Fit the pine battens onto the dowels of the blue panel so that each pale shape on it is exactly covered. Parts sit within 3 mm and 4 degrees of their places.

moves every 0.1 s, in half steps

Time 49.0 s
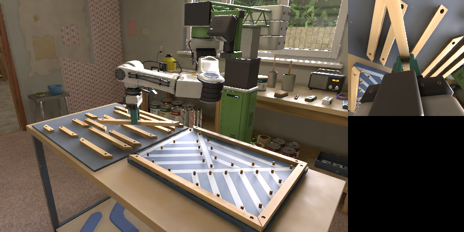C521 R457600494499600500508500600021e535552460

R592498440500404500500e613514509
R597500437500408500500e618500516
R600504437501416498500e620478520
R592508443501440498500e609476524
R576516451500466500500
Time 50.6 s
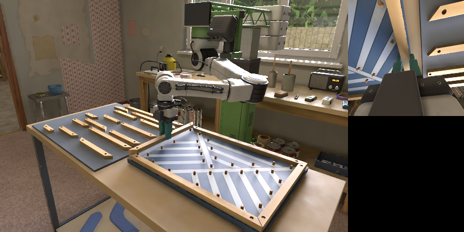C521 R492608471500600500426500567021e574554467

R500514500
R499514502
R499512502
R499512502
R499512502
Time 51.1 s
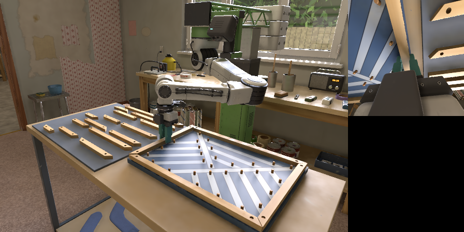C521 R492611471500600499426500567021e574556468

hold
hold
R499502502500500500510
hold
hold
hold
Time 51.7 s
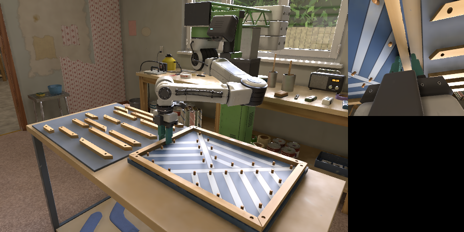C521 R491612472500600499426500567031e574556468

hold
hold
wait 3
R500480500
R500460503500504500500
R497446523500522500500e495466491
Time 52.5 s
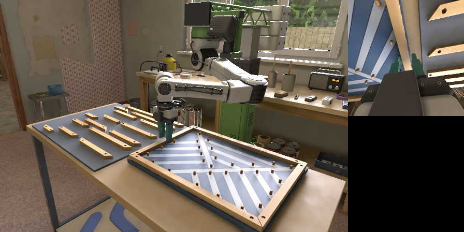C521 R491609472500600499426500568031e574555467

R492444545500544500500e487462487
R488460562500566500500e476468486
R486482571500582500500e470482486
R485496573501590498500e463494486
R488498570501592498500e463494486
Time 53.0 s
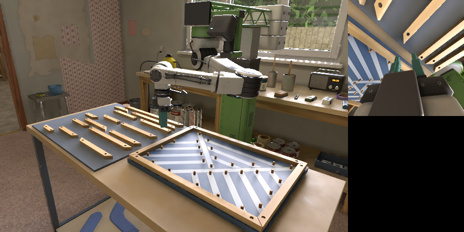C521 R488600489500600500487500599031e567548464

R489500568500592500500e459496487
R488498570500590500500e453494485
R486500571500584500500e442494486
R488500570500576500500e438496488
R490500557500556500500e449496490
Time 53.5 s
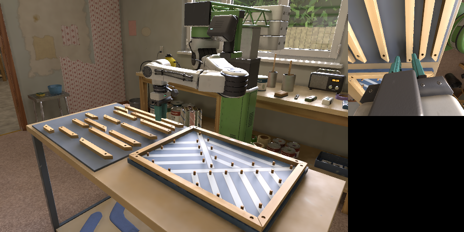C521 R485600507500600499559501581031e554547460

R493500541501534498500
R495498522503516500500
hold
hold
R500500500
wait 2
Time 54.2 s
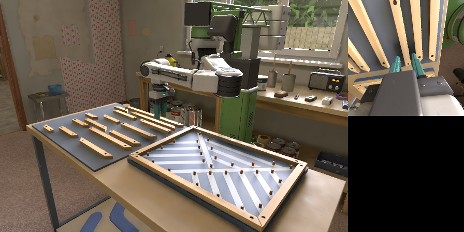C521 R484600511500600500567500574031e549546459

R496502517500500500505
R494504536
R488508560
R484510577
R481512590
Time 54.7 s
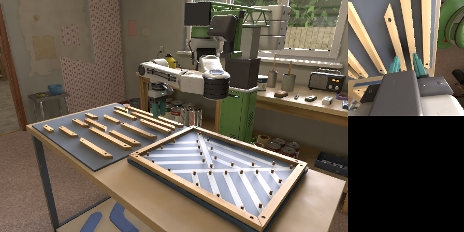C521 R482602523500600500567500574036e535549459

R482512593
R482516593
R483522591500500500500
R486536571
R492546545
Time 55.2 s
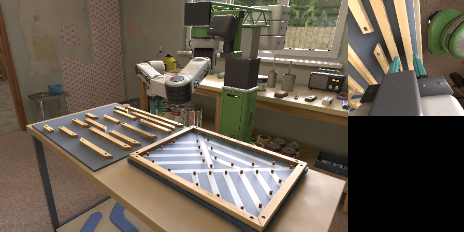C521 R477608546500600500567500574036e503557467

R497544520e483524515
R499534507
R499520502
R500506500
hold
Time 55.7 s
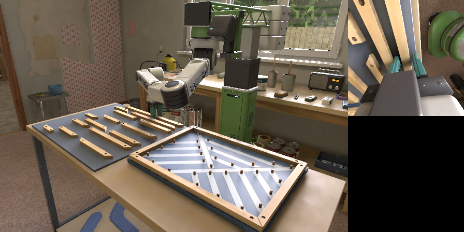C521 R477615548500600500567500574036e501561469

hold
hold
R500500500500500500464
hold
hold
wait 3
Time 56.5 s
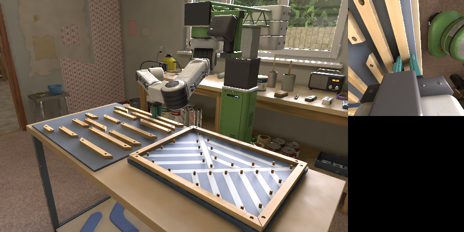C521 R477615548500600500567500574022e501561469

hold
hold
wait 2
R500480500
R501458496
R503436480500498500500
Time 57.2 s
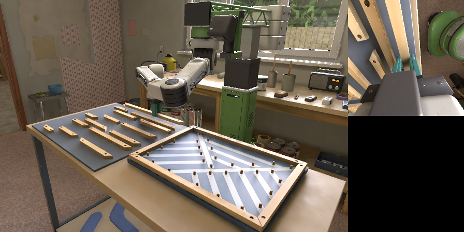C521 R477610547500600500567500574021e501559469

R506426454500496500500
R512444418500492500500
R518474389500488500500
R521494375500484500500
R520498373500484500500e666484485
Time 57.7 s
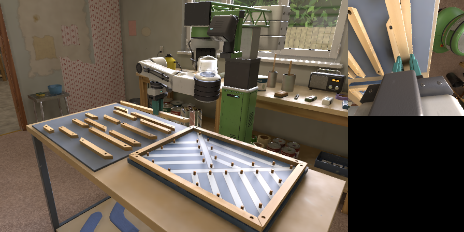C521 R480600525500600501561500579021e530550460

R522500371499482502500e650482502
R522500371497480500500
R523500372497480500500
R526498372500478500500e596504524
R532498374500478500500e584510526
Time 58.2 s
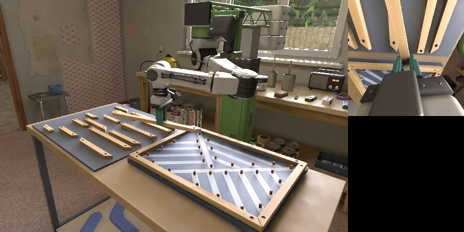C521 R487600488500600501544499590021e564548463

R538500376500478500500e571504526
R545500380497478500500e564496526
R553500383497476500500e561494526
R563498389499476502500e560506530
R574498395500478500500e555512531
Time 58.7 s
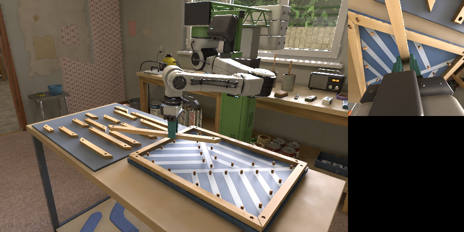C521 R499600460500600500526500596021e581549470

R585500404500478500500e553506533
R593500413498478499500e555494534
R604498425498480499500e561482539
R611498435498482499500e557480541
R616498442499482502500e559482545
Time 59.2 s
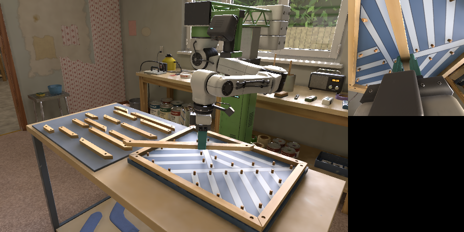C521 R528600436500600500506500600021e596547480

R617500448499484502500
R615502449500486500500
R611500451498488499500
R598510458498490499500e522496523
R579518466
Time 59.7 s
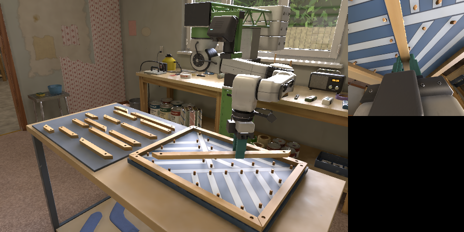C521 R557602424500600500495500600021e607546489

R548526479500498500500
R523528490
R507518498
R503506500
hold
hold
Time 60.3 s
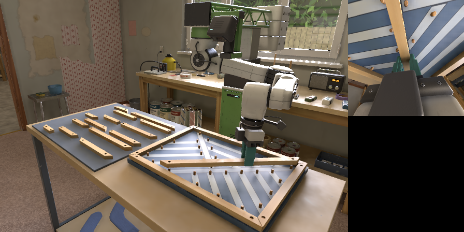C521 R562607422500600500495500600021e608549491

R497502500
R497506500
R499510502
R500510500
R500510500
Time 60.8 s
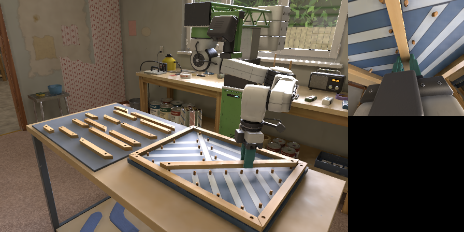C521 R561609422500600500495500600021e607550491

R500512500
R500514500
R500514500
R500512500
R500510500
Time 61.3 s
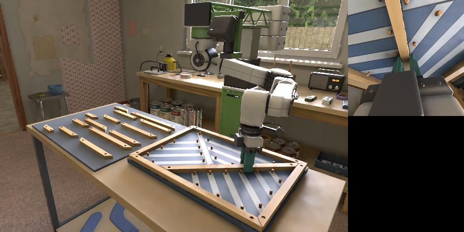C521 R561612422500600500495500600021e607552491

R500506500
hold
hold
R499506502500500500510
hold
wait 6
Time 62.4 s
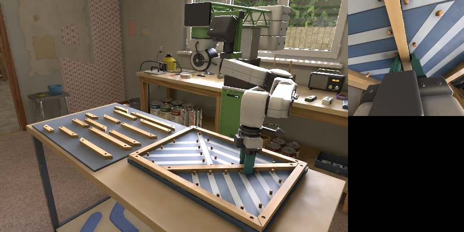C521 R561613422500600500495500600031e607553491

R500480500
R496460502e503472497
R477442510500504500500
R451440520500506500500
R417456533500512500500
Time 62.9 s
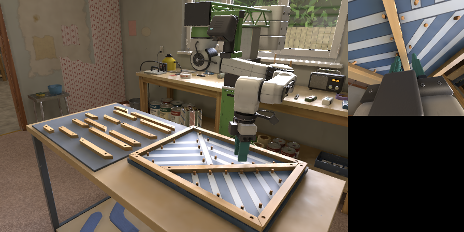C521 R554601424500600500498500600031e607547489

R394480543500516500500e473494470
R381496548500520500500e463496463
R381498548500522500500
R381500548502524501500e444518455
R381500548502526501500
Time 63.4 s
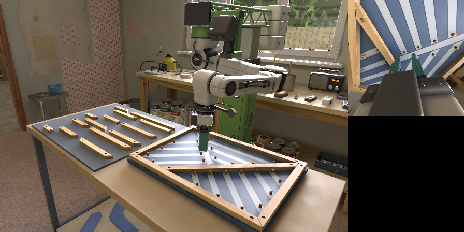C521 R523600437500600500518500598031e596547480

R381500548500526500500
R381498548500528500500
R381500548500528500500
R381500548500528500500e411498454
R381500548500528500500e403496458
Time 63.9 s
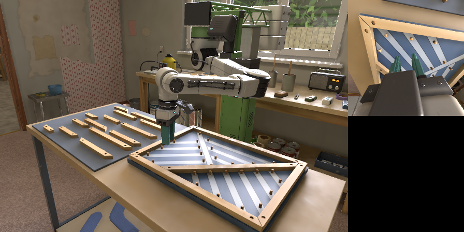C521 R495600449500600500539500592031e575549467

R381498548502526501500e396496463
R381498548502524501500e391498469
R383500547499524502500e391500476
R384500548499522502500e387498484
R388500546500520500500e389496491
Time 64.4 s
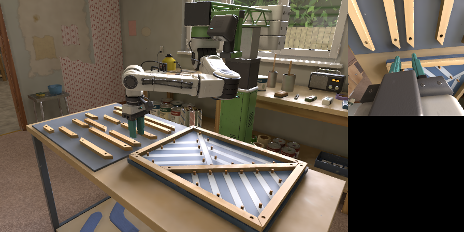C521 R461600463500600500561500580031e546548459

R402498539500516500500e400494497
R420498533499512502500e419496502
R442498525
R461500517500504500500
R481500508
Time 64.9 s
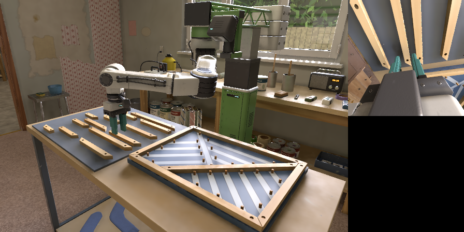C521 R445600469500600500567500574031e526547460

R493500502
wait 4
R502500501
R503500500
R503500500
hold
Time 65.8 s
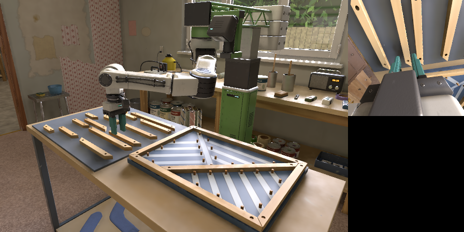C521 R444600469500600500567500574031e526547460

hold
hold
R488504511500500500505
R476510524
R459522539
R451532545
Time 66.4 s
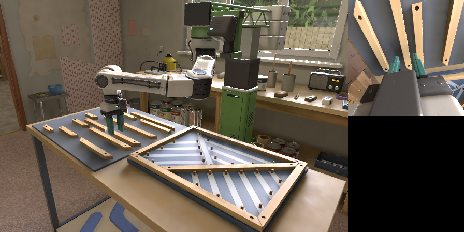C521 R439603474500600500567500574036e520549461

R457546540e456520513
R472552526e473524511
R486546512e489520507
R495536503
R500518500
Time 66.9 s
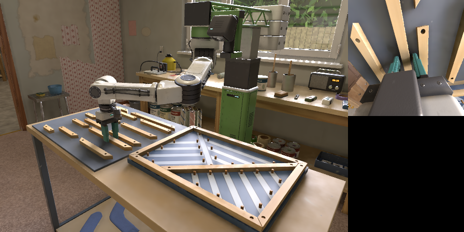C521 R432615480500600500567500574036e513554463

R502506501
hold
hold
R500498500500500500464
hold
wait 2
